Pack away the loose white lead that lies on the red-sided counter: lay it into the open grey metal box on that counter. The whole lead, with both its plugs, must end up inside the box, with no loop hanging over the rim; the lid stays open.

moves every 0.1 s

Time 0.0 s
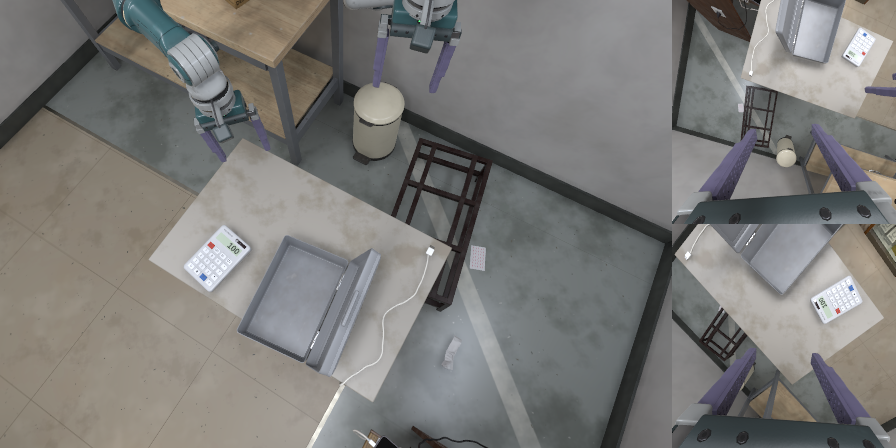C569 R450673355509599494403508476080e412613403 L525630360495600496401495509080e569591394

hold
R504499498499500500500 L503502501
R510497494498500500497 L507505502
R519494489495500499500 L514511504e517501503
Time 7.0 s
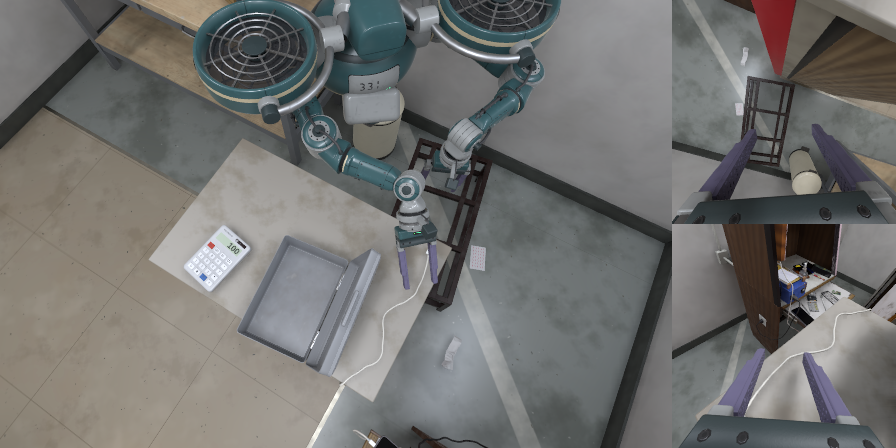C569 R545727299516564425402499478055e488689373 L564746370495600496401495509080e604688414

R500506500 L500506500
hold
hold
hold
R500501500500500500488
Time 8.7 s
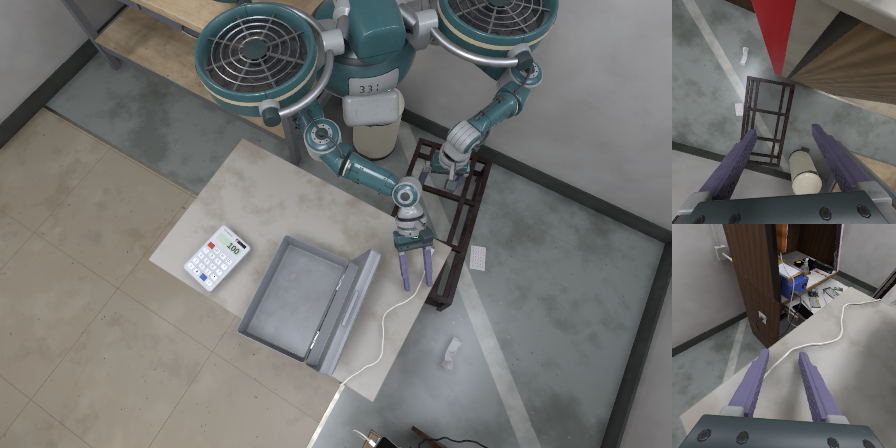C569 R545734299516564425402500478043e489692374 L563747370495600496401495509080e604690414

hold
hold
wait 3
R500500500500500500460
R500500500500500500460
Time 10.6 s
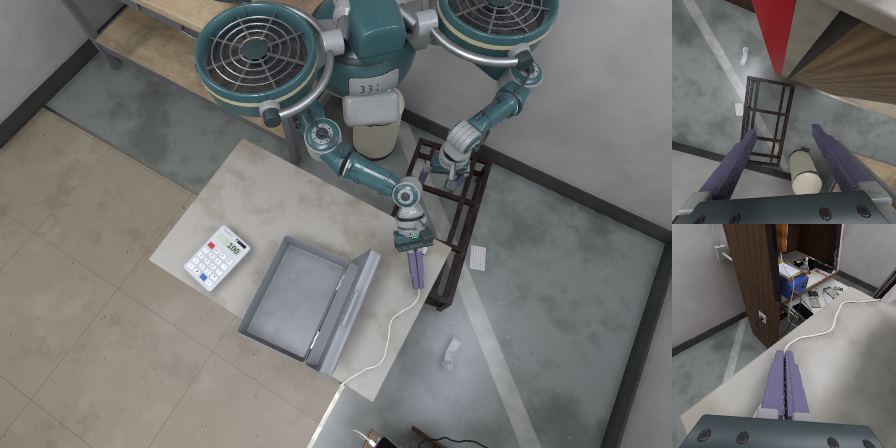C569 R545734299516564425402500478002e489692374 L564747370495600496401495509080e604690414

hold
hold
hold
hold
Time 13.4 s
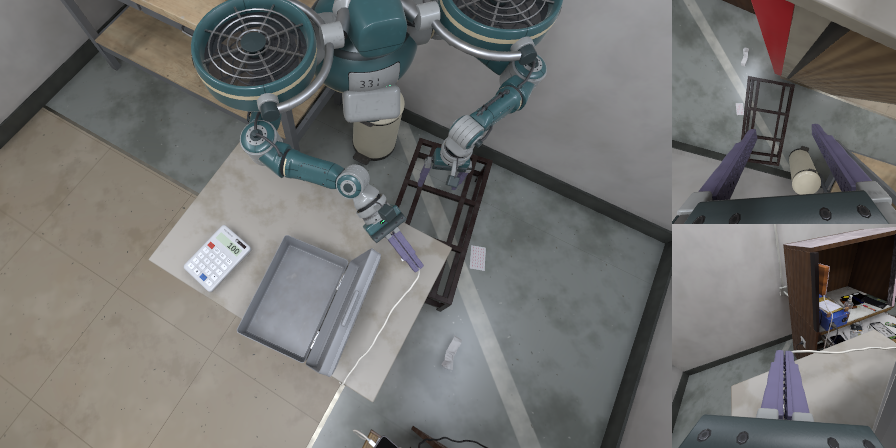C569 R541709304560547435422520441002e456685368 L563741370495600496401495509080e604685414

R500479500e500480500 L500478500e500479500
R500476500e500477500 L500476500e500478500
R500473500e500475500 L500473500e500476500
R500474500e500475500 L500475500e500476500
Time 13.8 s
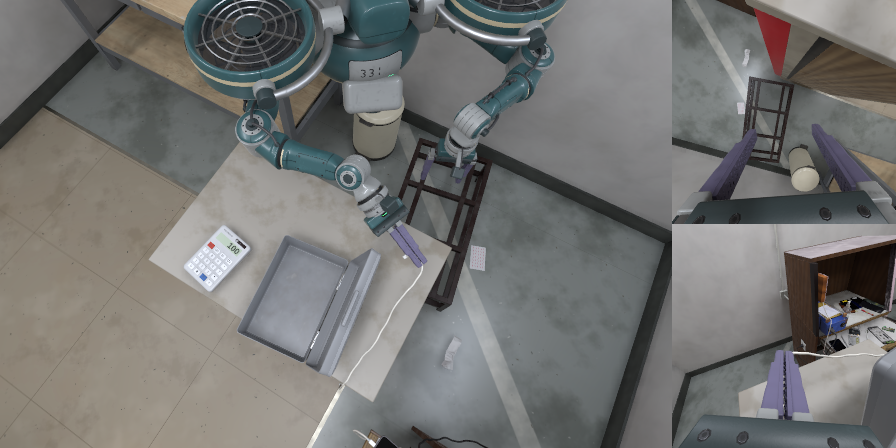C569 R541700304560547435422520441002e456676368 L564732370495600496401495509080e604676414

R500475500e500476500 L500475500e500476500
R500476500e500476500 L500476500e500476500
R500477500e500476500 L500477500e500476500
R500477500e500476500 L500477500e500476500
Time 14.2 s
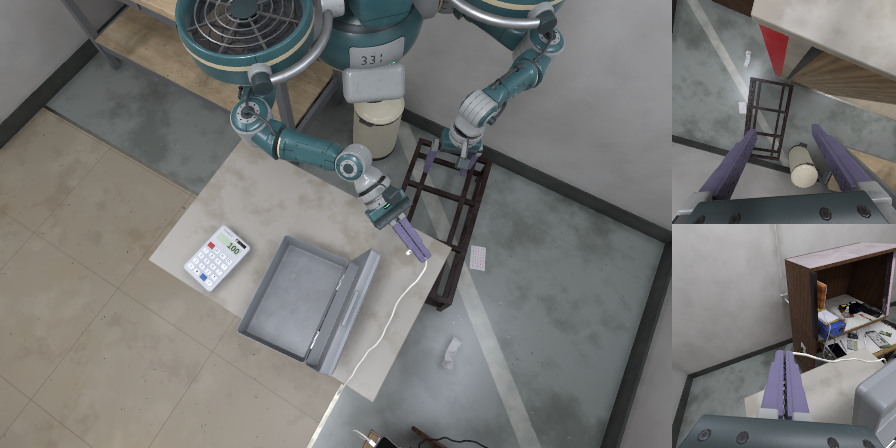C569 R541690304560547435422520441002e456666368 L564722370495600496401495509080e604666414

R500476500e500476500 L500477500e500476500
R500476500e500477500 L500476499e500477500
R500477500e500477500 L500477500e500477500
R500477500e500477500 L500477500e500477500
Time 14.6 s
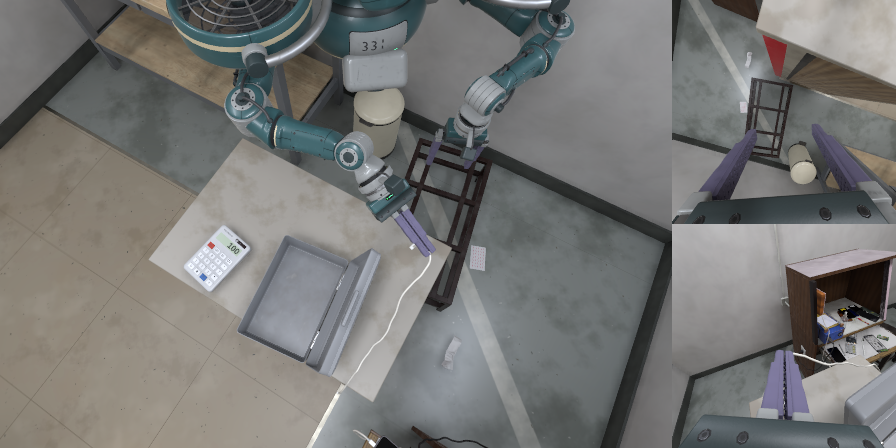C569 R541679304560547435422520441002e456656368 L563711370495600496401495509080e604656413

R500478500e500477500 L500478500e500477500
R500477500e500477500 L500477500e500476500
R500476500e500476500 L500476500e500476500
R500475500e500476500 L500475500e500476500
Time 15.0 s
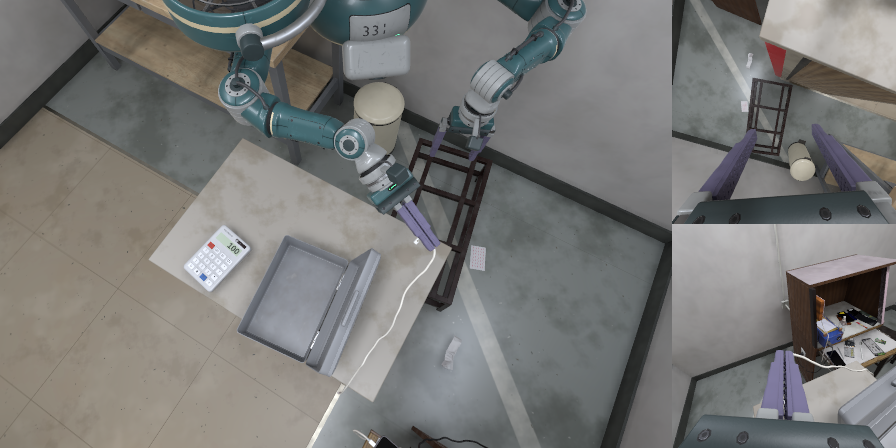C569 R541669304560547435422520441002e456646368 L564701370495600496401495509080e604646413

R500477500e500477500 L500477500e500477500
R500477500e500477500 L500477500e500477500
R500478500e500477500 L500478500e500478500
R500476500e500477500 L500477500e500477500
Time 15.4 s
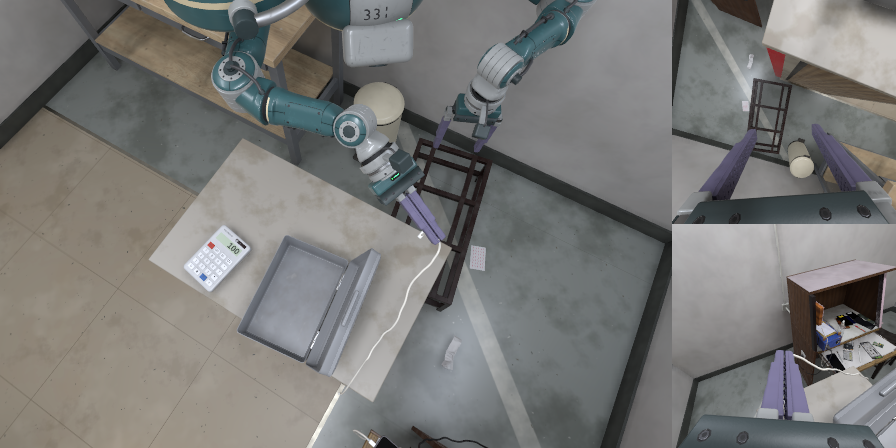C569 R541660304560547435422520441002e456637368 L564693370495600496401495509080e604637414

R500478500e500478500 L500478500e500477500
R500477500e500477500 L500477500e500477500
R500478500e500477500 L500478500e500477500
R500477500e500477500 L500477500e500477500
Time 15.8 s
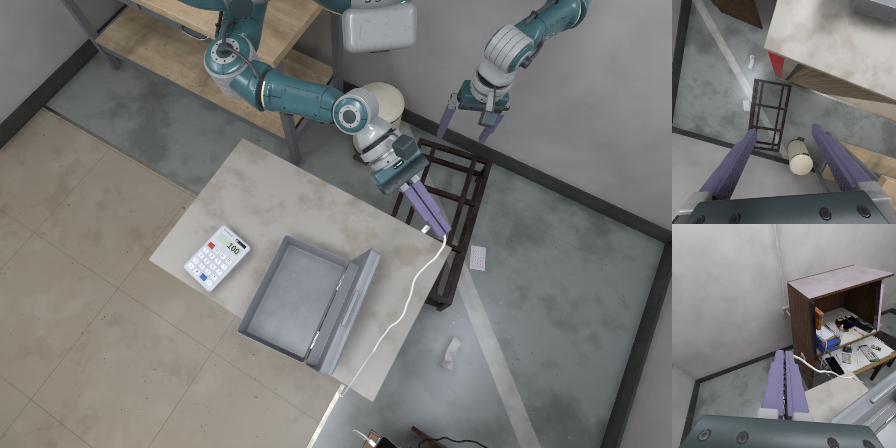C569 R541650304560547435422520441002e456627368 L563683370495600496401495509080e604627413

R500478500e500478500 L500477500e500477500
R500477500e500477500 L500477500e500477500
R500477500e500477500 L500478500e500478500
R500478500e500478500 L500478500e500478500
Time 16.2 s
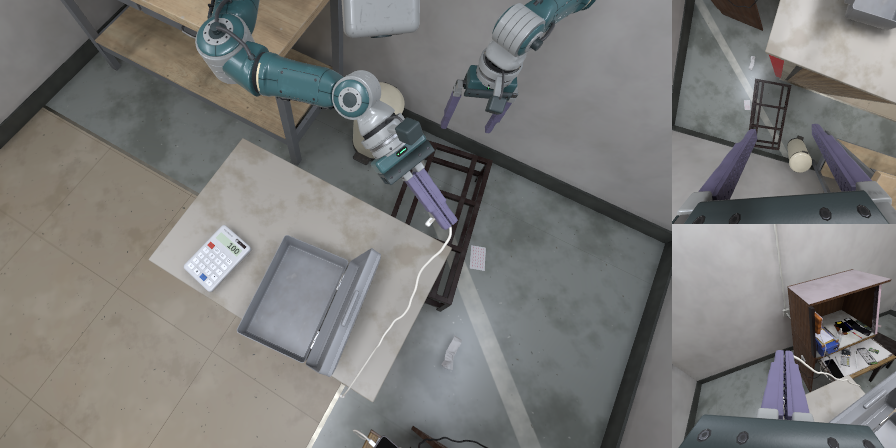C569 R541640304560547435422520441002e456618368 L564673370495600496401495509080e604618414

R500478500e500478500 L500478500e500478500
R500478500e500478500 L500478500e500478500
R500477500e500478500 L500478500e500478500
R500478500e500478500 L500478500e500478500
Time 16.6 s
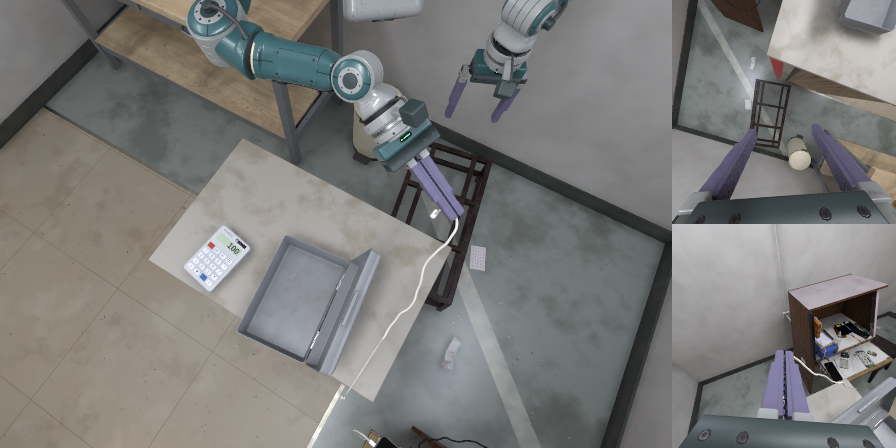C569 R541631304560547435422520441002e456609368 L564664370495600496401495509080e604609413

R500478500e500478500 L500478500e500478500
R500478500e500478500 L500478500e500478500
R500478500e500478500 L500478500e500478500
R500479500e500478500 L500478500e500478500
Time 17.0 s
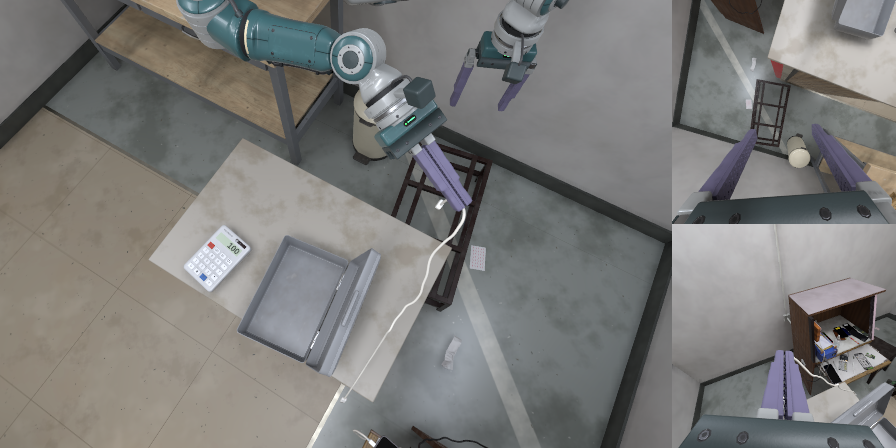C569 R541622304560547435422520441002e456600368 L564655370495600496401495509080e604600414

R500480500e500479500 L500480500e500479500
R500483500e500481500 L500483500e500481500
R500487500e500484500 L500487500e500484500
R500490500e500488500 L500490500e500488500
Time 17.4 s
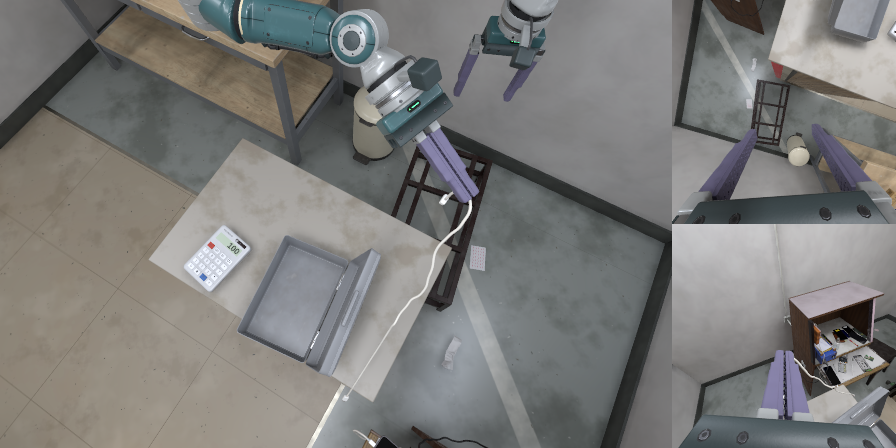C569 R541616304560547435422520441002e456592368 L563648370495600496401495509080e604592414

R500493500e500493500 L500493500e500493500
hold
hold
hold
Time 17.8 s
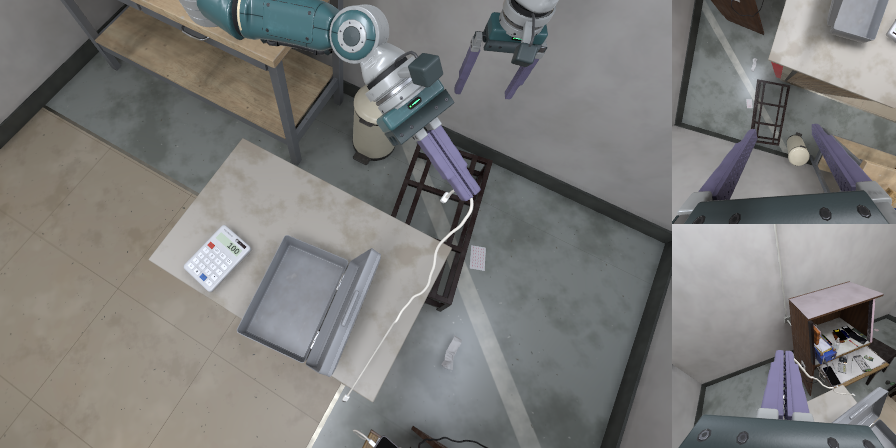C569 R541615304560547435422520441002e456590368 L563647370495600496401495509080e604590414

hold
R500498500e500498500 L500498500e500498500
R500494500e500494500 L500495500e500494500
R500488500e500489500 L500489500e500488500
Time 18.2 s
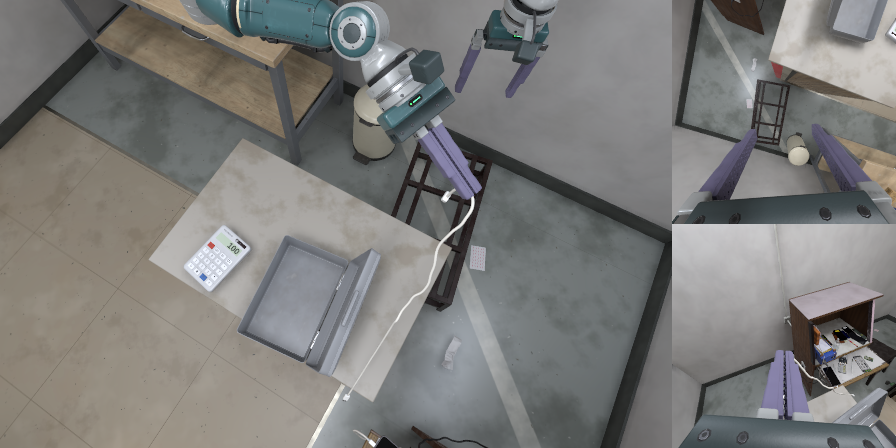C569 R541613304560547435422520441002e456589368 L563646370495600496401495509080e604589414

R500482500e500484500 L501482500e500484500
R500477500e500480500 L501476500e500480500
R500476500e500478500 L500476500e500479500
R500477500e500477500 L499477500e500478500
